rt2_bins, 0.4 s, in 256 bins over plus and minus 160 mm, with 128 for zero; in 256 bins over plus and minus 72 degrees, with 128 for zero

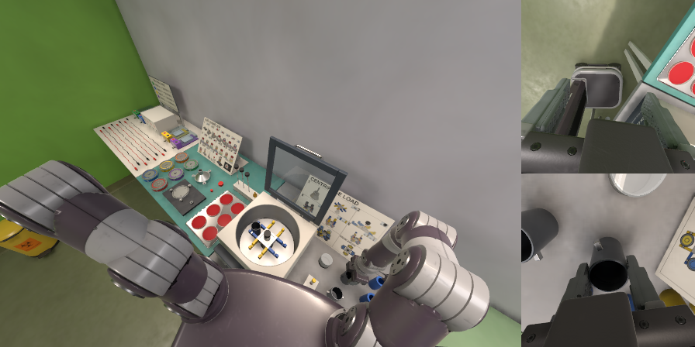R 316 -319 849, -1 0 -100, 100 -4 -1, 47. L 102 484 1067, 0 1 -100, 98 -18 0, 94. Base. Camera 18 21 1739, 66 18 -73, 26 -97 0

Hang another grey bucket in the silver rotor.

0 127 136 155 129 128 126 141 128 128 128 128 128 128 0 128 128 128
